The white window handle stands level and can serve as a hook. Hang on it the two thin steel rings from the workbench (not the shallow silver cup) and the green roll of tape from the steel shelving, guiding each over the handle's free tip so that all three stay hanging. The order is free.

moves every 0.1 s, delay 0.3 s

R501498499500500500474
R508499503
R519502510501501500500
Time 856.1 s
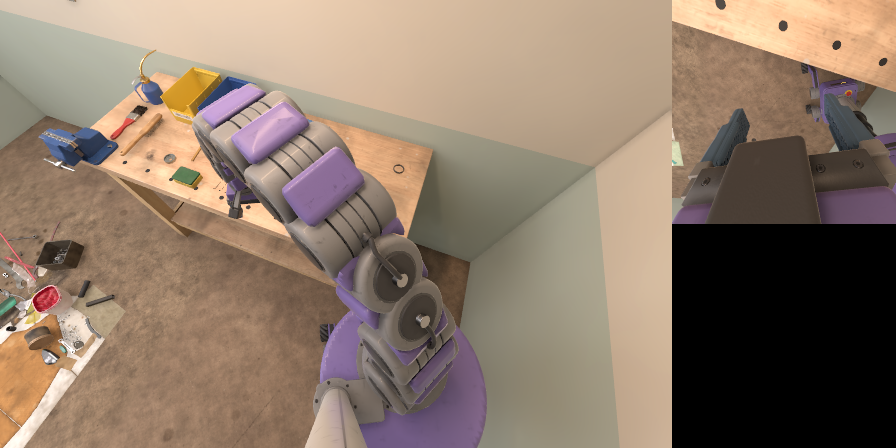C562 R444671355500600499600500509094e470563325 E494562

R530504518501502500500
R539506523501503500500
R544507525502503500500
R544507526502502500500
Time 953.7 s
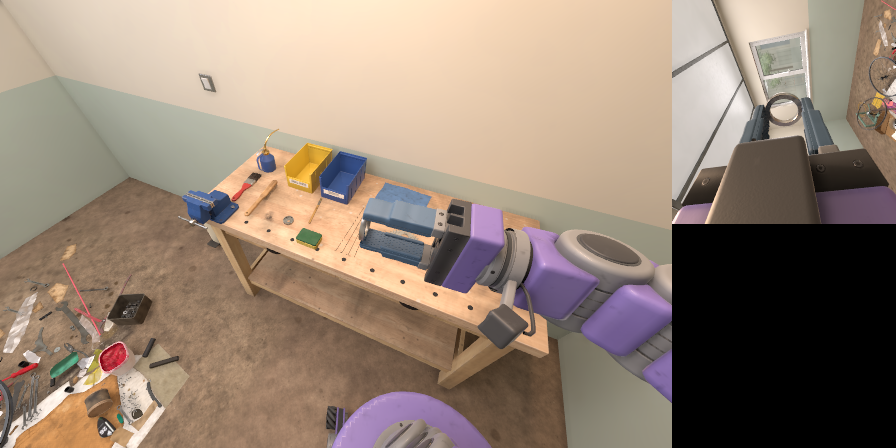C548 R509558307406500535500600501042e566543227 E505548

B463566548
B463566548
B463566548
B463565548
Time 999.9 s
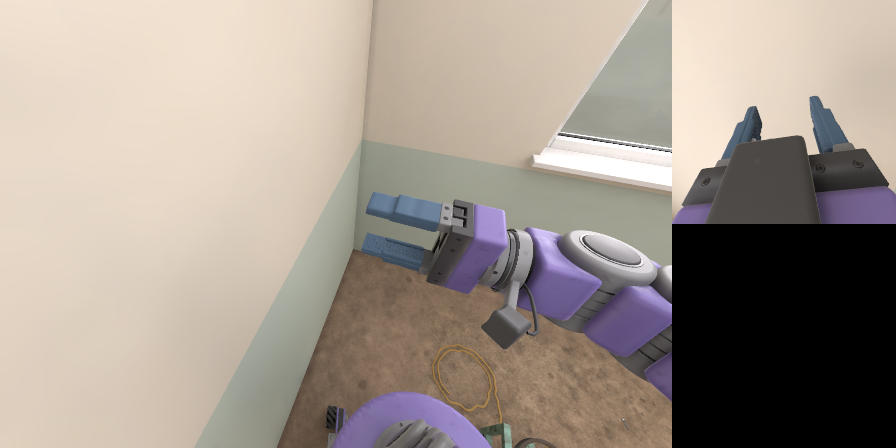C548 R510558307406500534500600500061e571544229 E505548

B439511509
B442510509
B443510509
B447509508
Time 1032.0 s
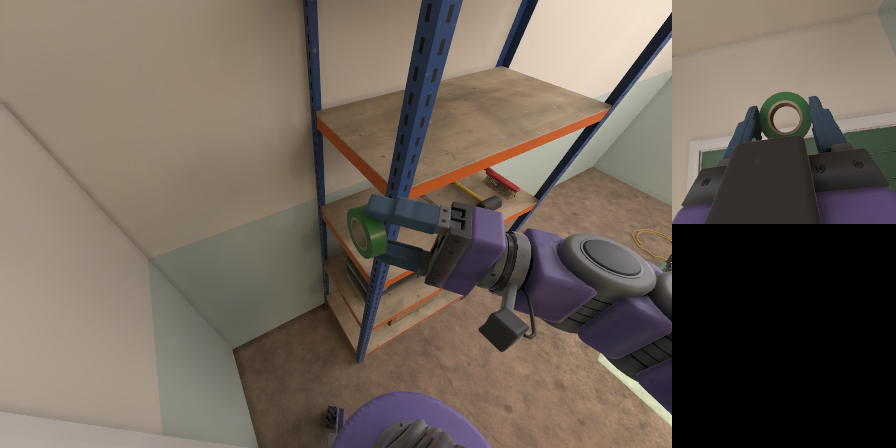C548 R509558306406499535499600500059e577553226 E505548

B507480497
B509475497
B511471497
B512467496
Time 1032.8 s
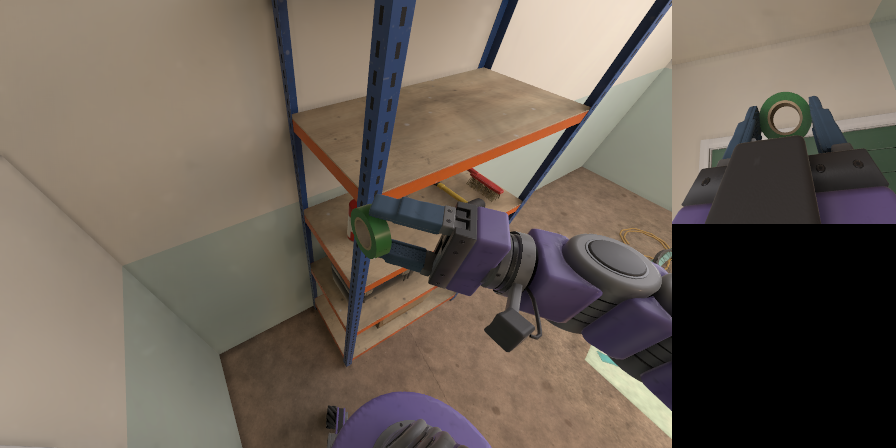C548 R511558306406499535499600500059e577553226 E505548

B519448493
B520445493
B520442493
B522439492
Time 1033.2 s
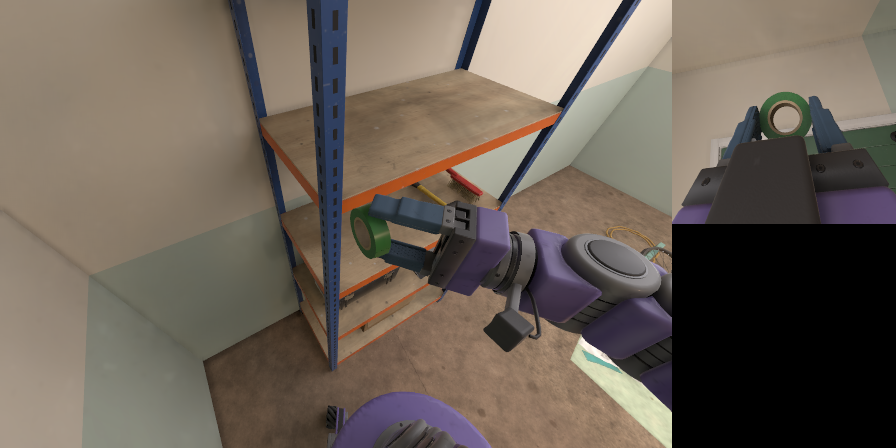C548 R511558306406499535499600500059e579553226 E505548

B523437492
B523435492
B524433491
B525432491
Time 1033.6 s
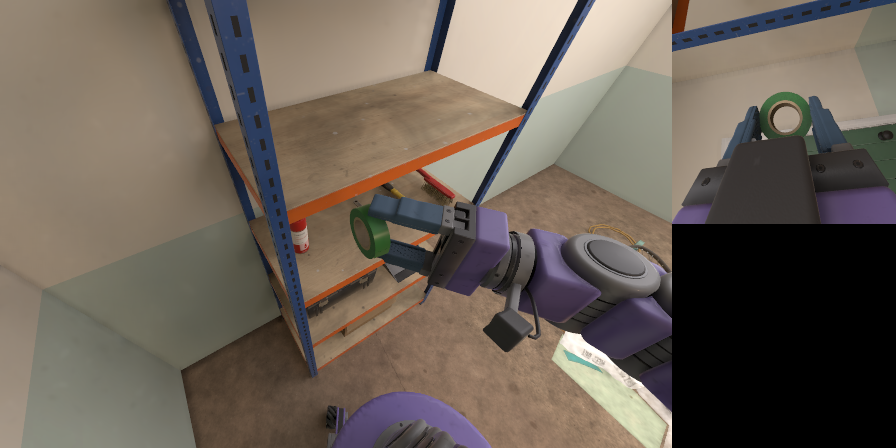C548 R510558306406499535499600500059e576553226 E505548

B525430491
B525430491
B525429491
B525429491
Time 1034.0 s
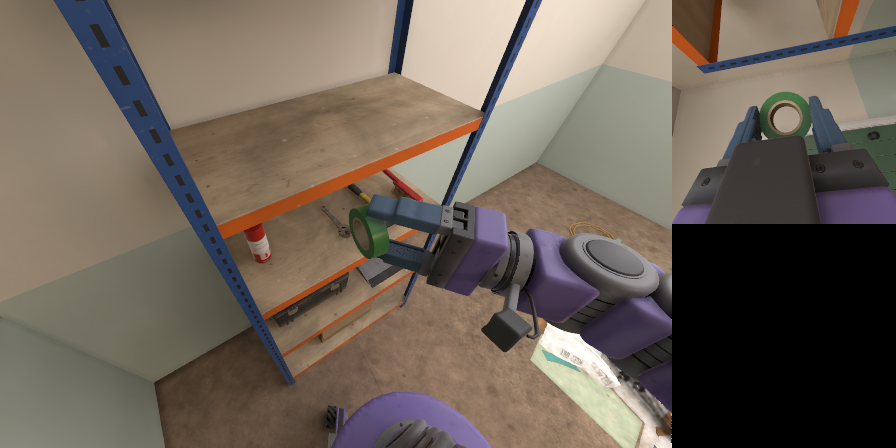C548 R510558306406499535499600500059e578553226 E505548

B525430491
B525430491
B525432491
B524433491
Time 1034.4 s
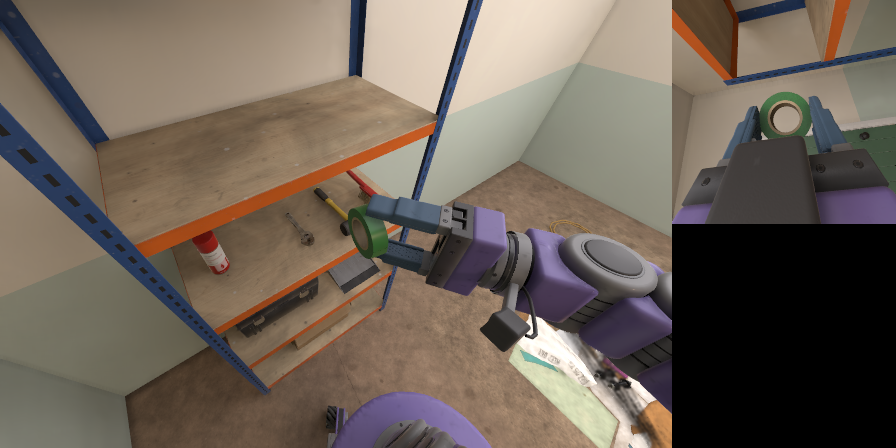C548 R510558306406499535499600500059e578553227 E505548

B523435491
B523437492
B523439492
B521442492
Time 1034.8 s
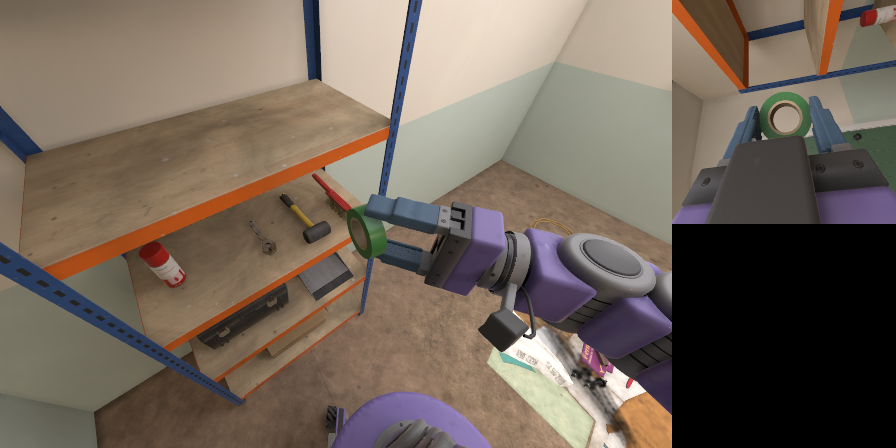C548 R509558306406499535499600500059e577553226 E505548

B519445493
B519448494
B518452494
B516455494
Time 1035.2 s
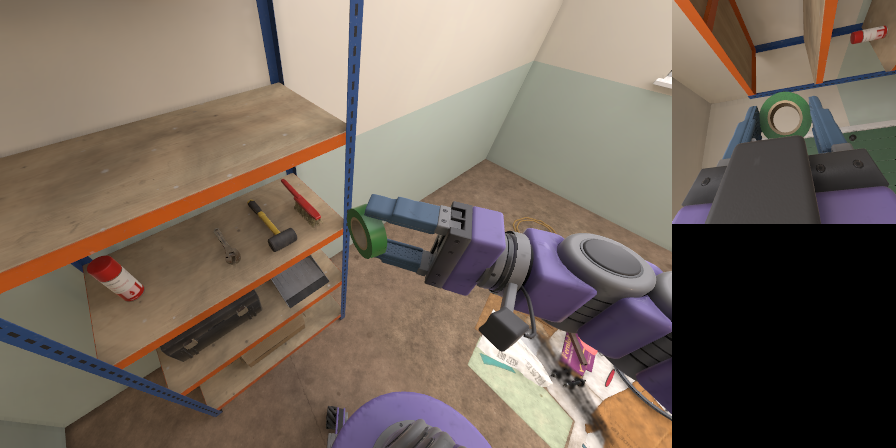C548 R509558306406499535499600500059e577553226 E505548

B515458494
B513463495
B512467496
B510472497
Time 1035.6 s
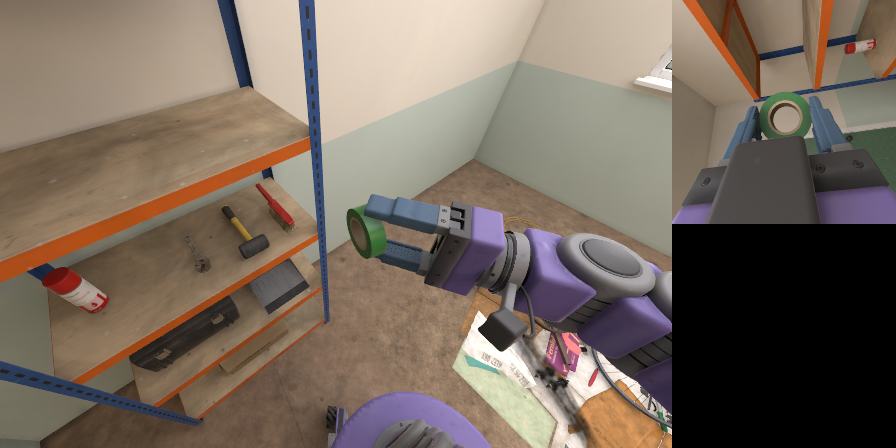C548 R509558306406499535499600500059e576553227 E505548

B508477497
B507481497
B506486498
B504491499
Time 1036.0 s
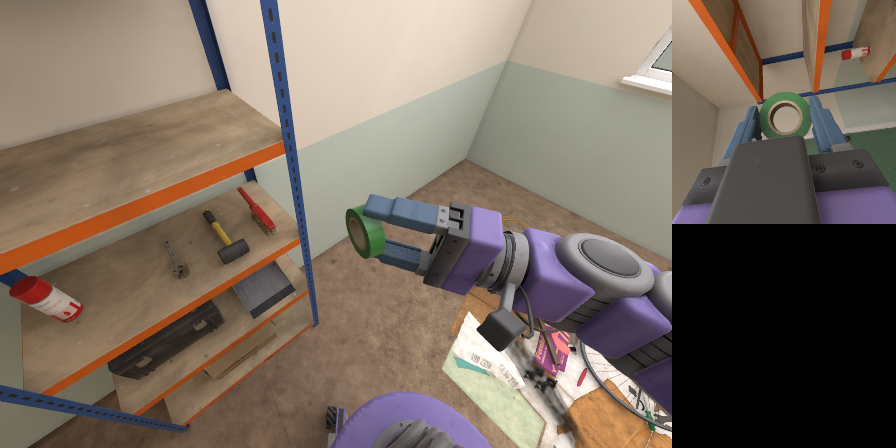C548 R509558306406499535499600500059e576553227 E505548

hold
B501499500
B504500499
B509500498
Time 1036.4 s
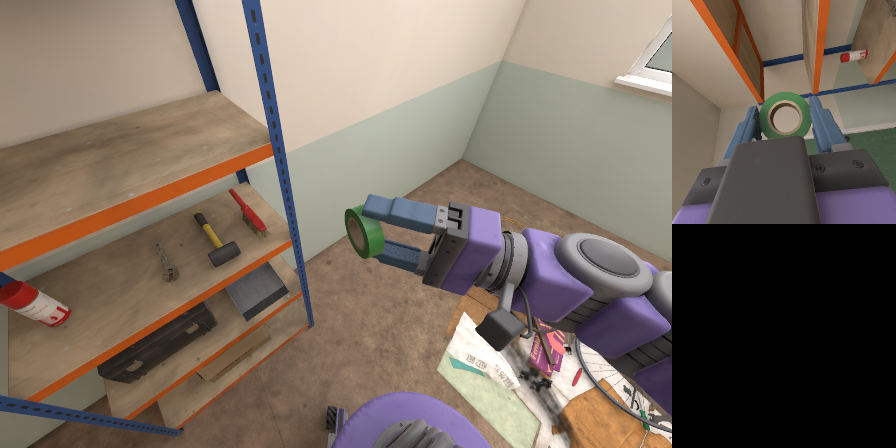C548 R508558306406499535499600500059e575553227 E505548

R501499502499500500500 B514500498
B518500497
B523500496
R500499500 B527501496
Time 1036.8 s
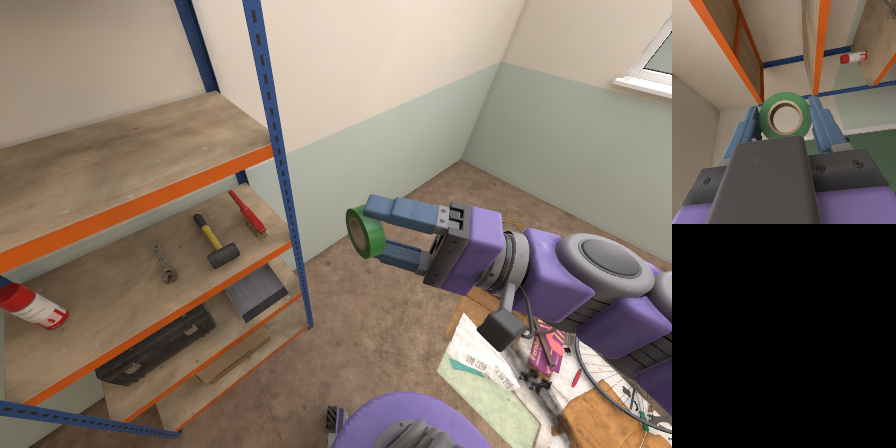C548 R509558306406499535499600500059e577553226 E505548

B531501495
B534501494
B538501494
B543501493
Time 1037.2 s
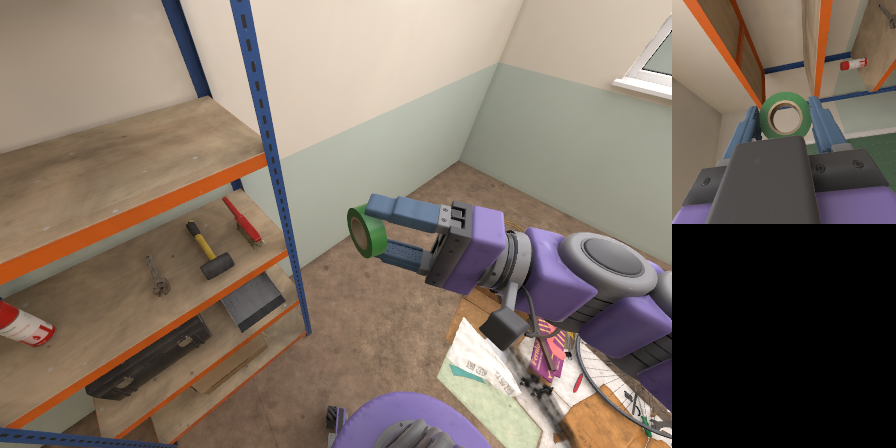C548 R509558306406500535499600500059e577553225 E505548

B546501493
B549501492
B554501491
B556501491
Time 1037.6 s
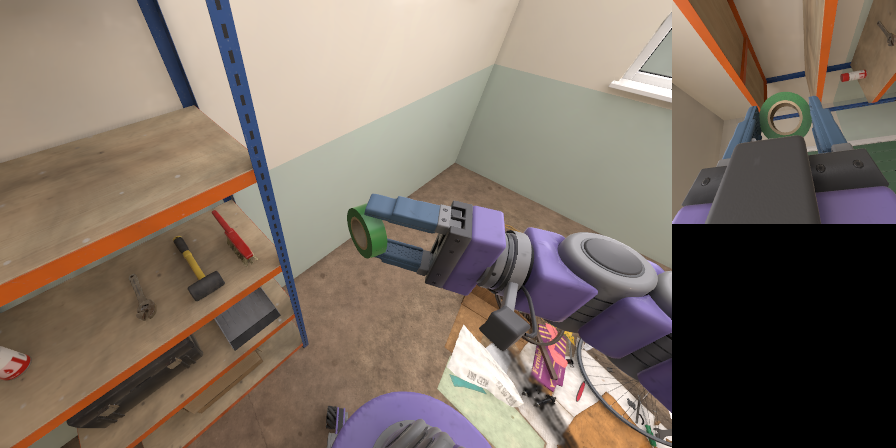C548 R509558306406500535499600500059e577553226 E505548

B559501491
B561501490
B564501489
B567501489
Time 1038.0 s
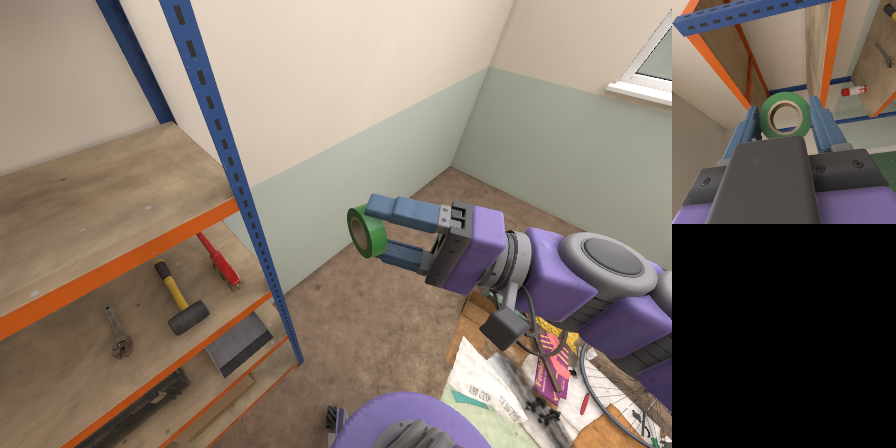C548 R509558306406500535499600500059e577553223 E505548

B568501489
B569501489
B572501489
B574502488
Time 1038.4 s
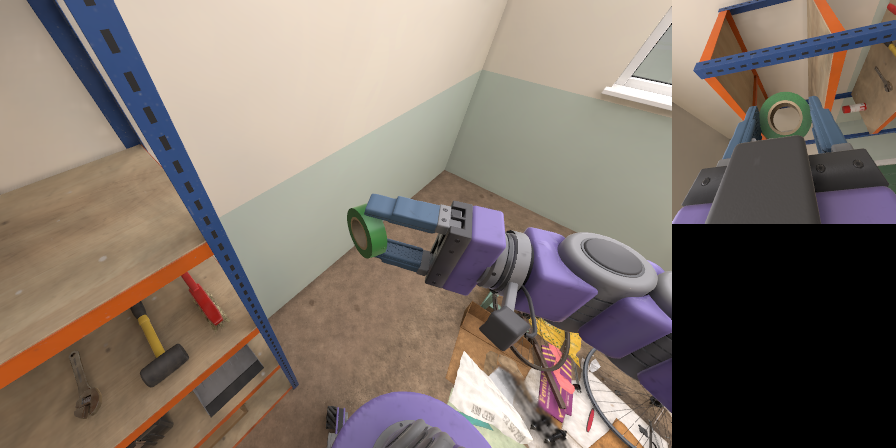C548 R509558306406500535499600500059e577553226 E505548

B573502488
B575501488
B575501488
B576501488
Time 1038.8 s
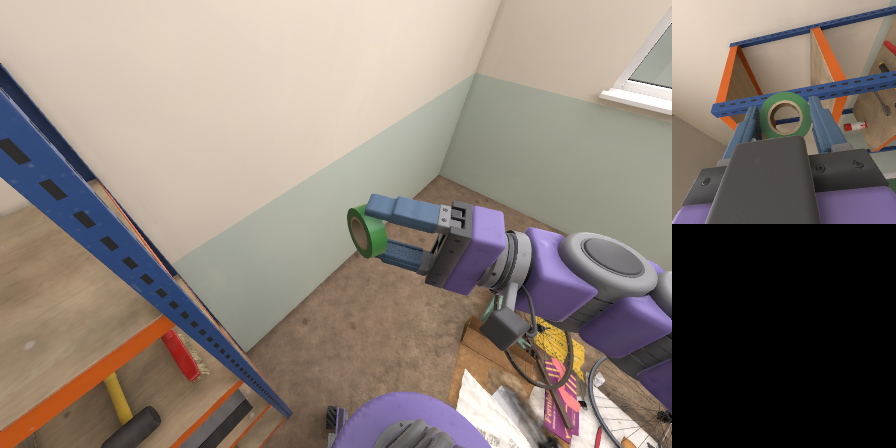C548 R509558306406500535499600500059e577553222 E505548

B576501488
B576501487
B576501487
B574501488
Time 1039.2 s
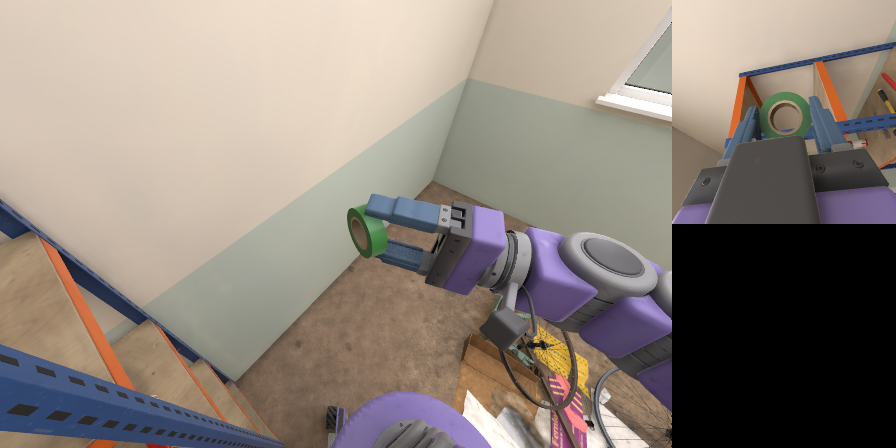C548 R509558306406500535499600500059e577553226 E505548

B573501489
B572501489
B569501488
B567501489
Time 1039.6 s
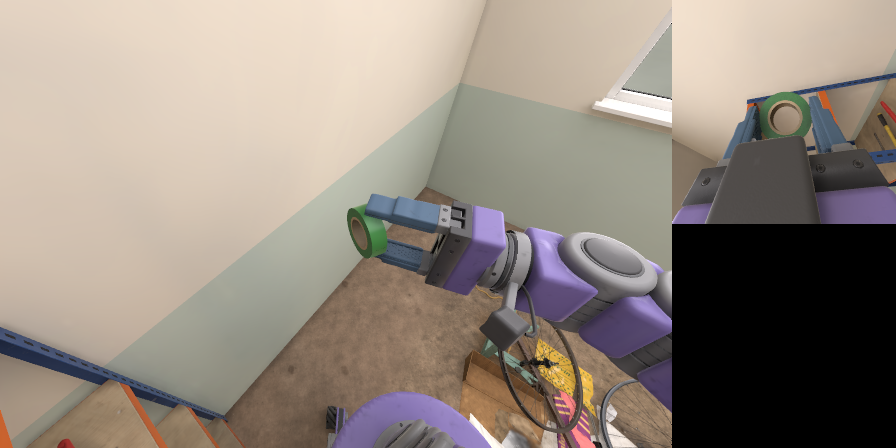C548 R509558306406500535499600500059e577553227 E505548

B567501489
B564501490
B562501490
B560501490
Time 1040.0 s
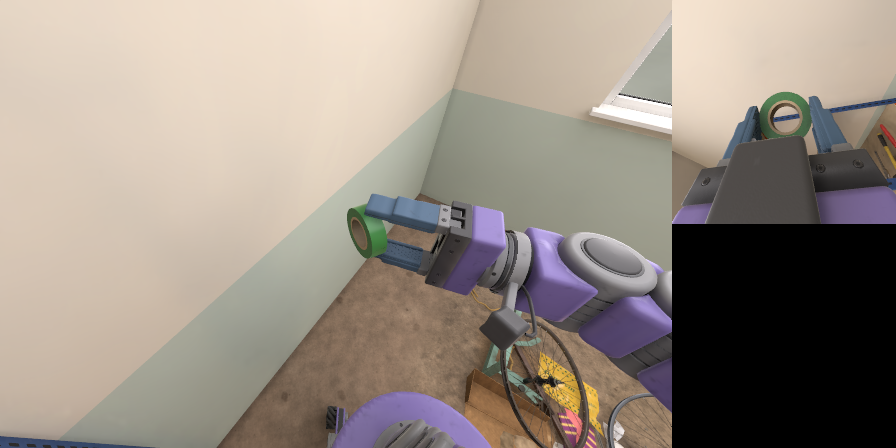C548 R509558306406500535499600500059e577553223 E505548

B556501491
B553501492
B549501492
B546501492
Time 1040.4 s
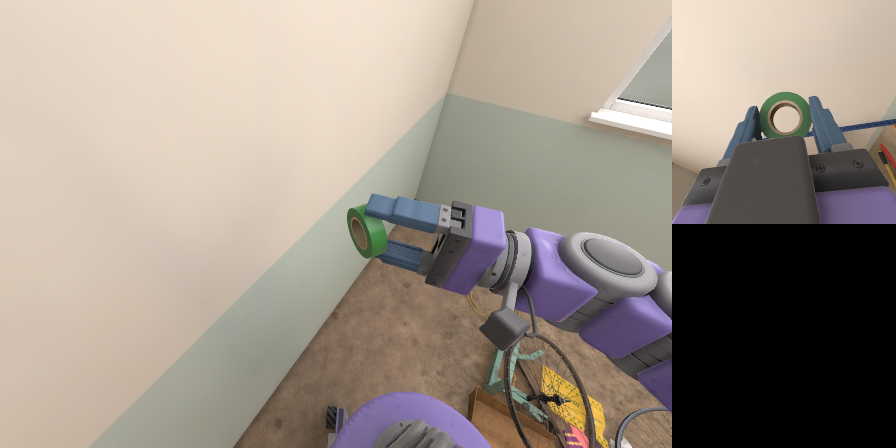C548 R509558306406500535499600500059e577553226 E505548

B543501493
B539501494
B534501494
B531501495
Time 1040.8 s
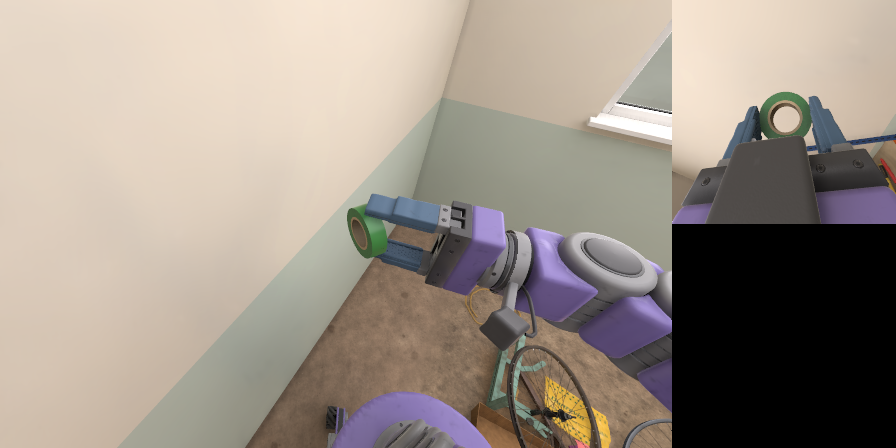C548 R509558306406500535499600500059e577553226 E505548

B527501496
B522500496
B518500497
B514500498
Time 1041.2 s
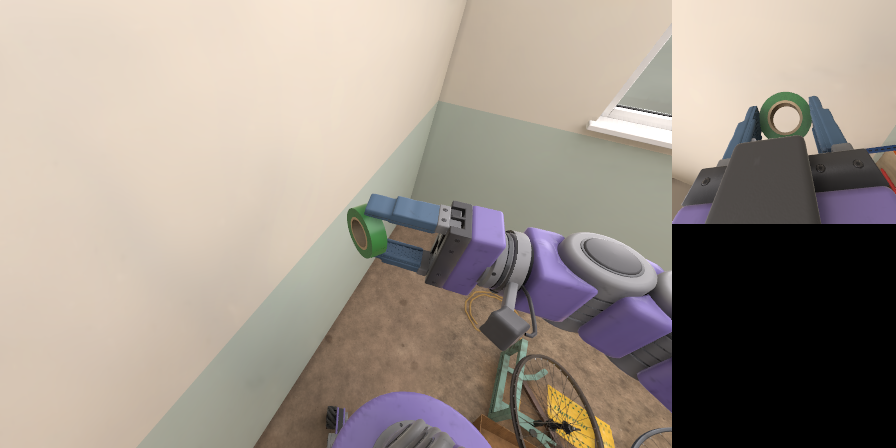C548 R509558306406500535499600500059e577553225 E505548

B509500499
B505500499
hold
hold
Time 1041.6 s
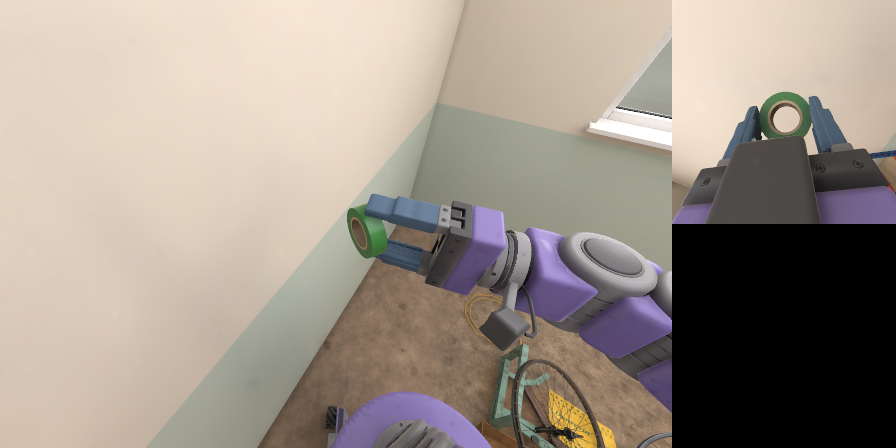C548 R509558306406500535499600499059e577553226 E505548

hold
hold
B502500500
B505499499
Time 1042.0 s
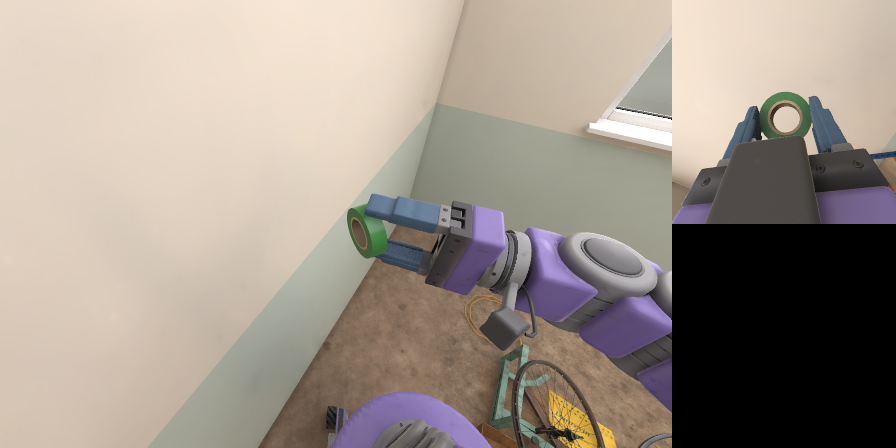C548 R509558306406500535499600500059e577553227 E505548

B509498498
B513497497
B516496497
B520495497
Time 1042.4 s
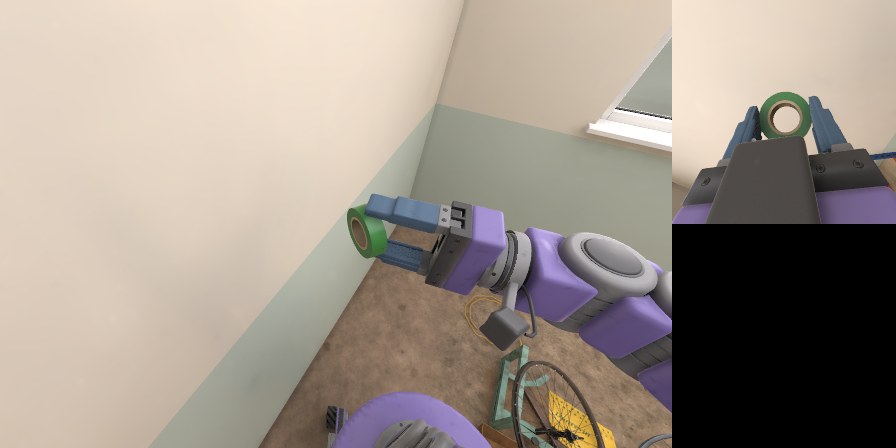C548 R509558306406500535500600500059e577553227 E505548

B524494496
B527493495
B530492494
B534492493
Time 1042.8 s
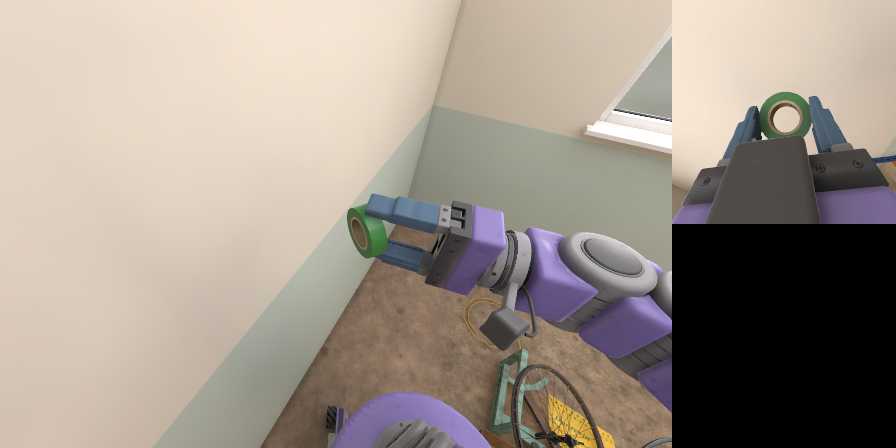C548 R509558306406500535500600500059e578553227 E505548

B537491493
B540490492
B544490492
B546489491
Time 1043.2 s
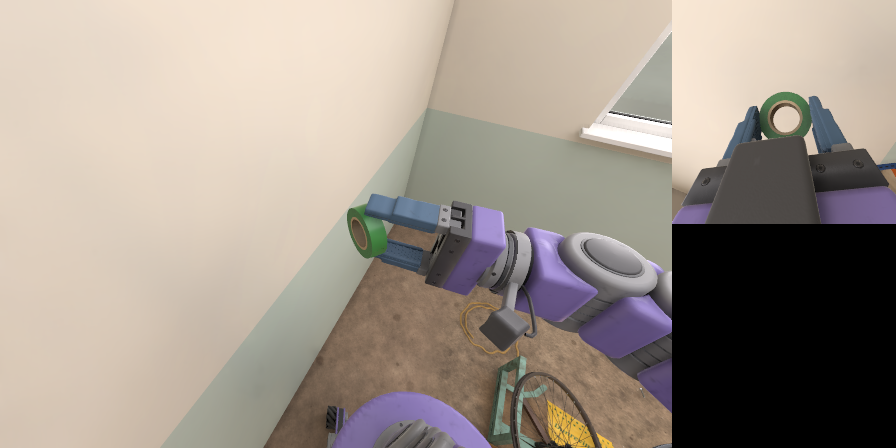C548 R509558306406500535500600500059e577553226 E505548

B549488490
B552487490
B555487490
B557486489
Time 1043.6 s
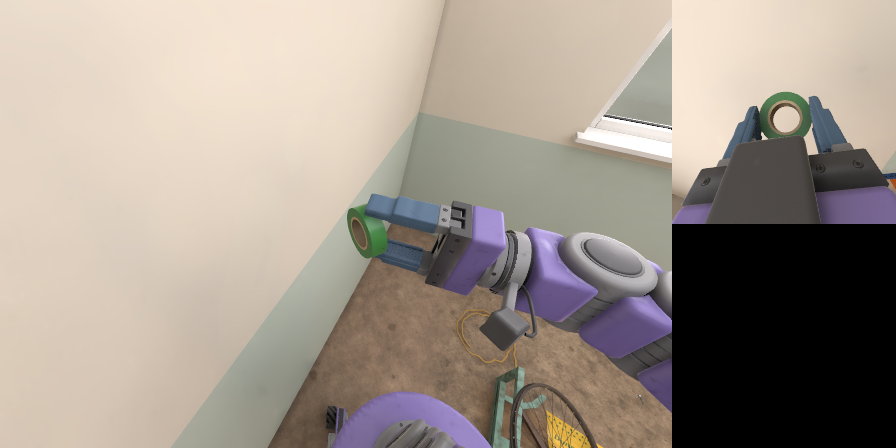C548 R509558306406500535500600500059e578553227 E505548

B559485489
B562484488
B564484488
B565484488
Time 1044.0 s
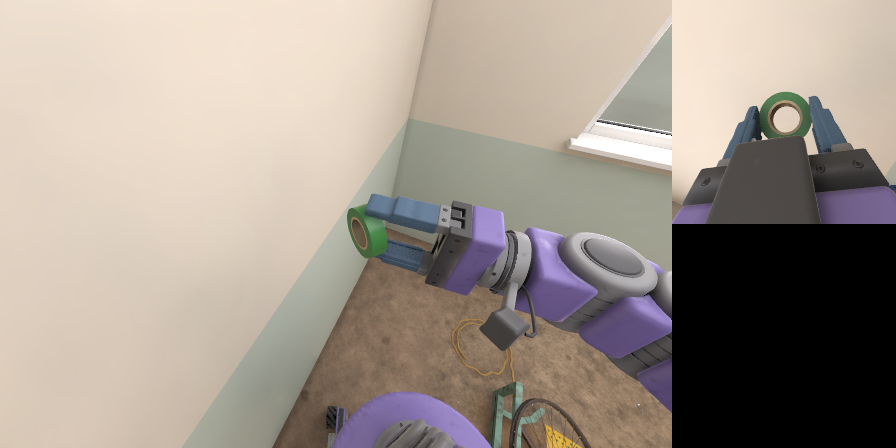C548 R509558306406500535500600500059e578552227 E505548

B566484487
B569483486
B570482487
B570482487
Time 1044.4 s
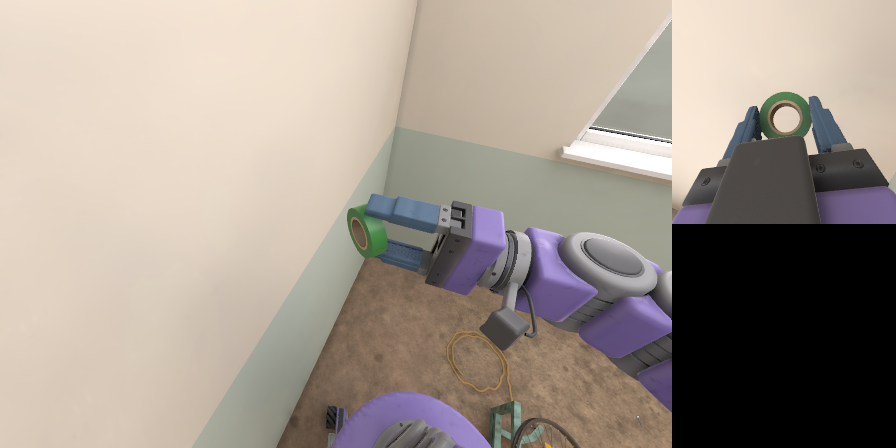C548 R509558306406500535500600500059e577553227 E505548

B571482486
B573482486
B573482486
B574482486
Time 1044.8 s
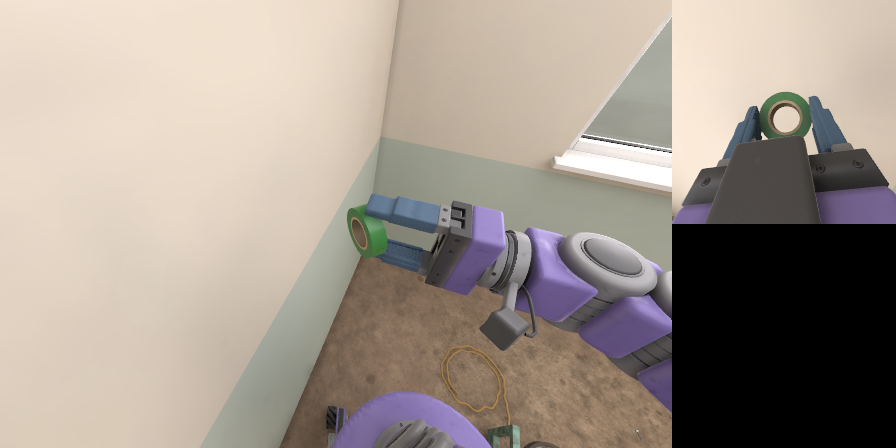C548 R509558306406500535500600500059e577553227 E505548

B574482486
B575481486
B574481486
B573482486
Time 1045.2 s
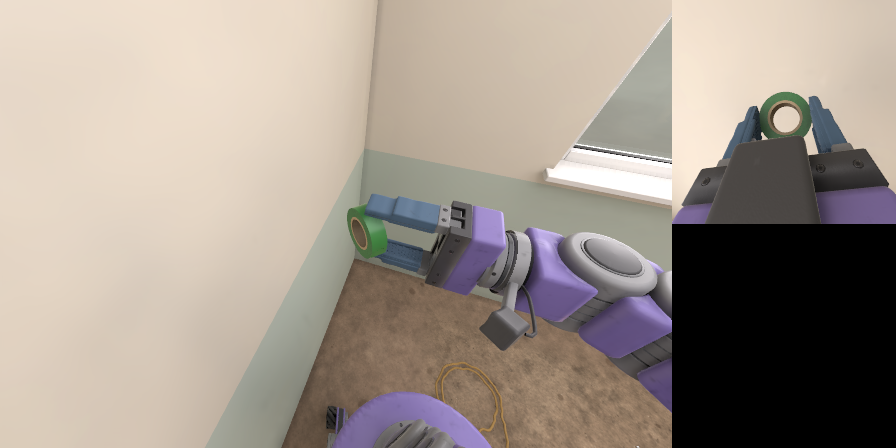C548 R509558306406500535499600500059e576553223 E505548

B573482486
B572482486
B572482486
B570482487
